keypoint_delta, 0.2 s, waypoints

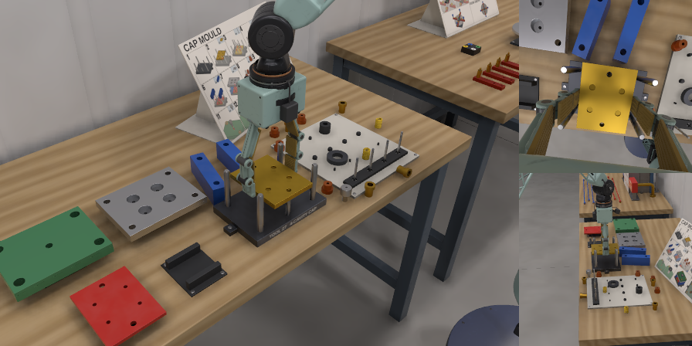R 28 690 920, 1 100 0, 75 -1 67, 115. Camera 780, 0 60 80, 100 0 0

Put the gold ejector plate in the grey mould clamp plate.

R500502500507500506493501493
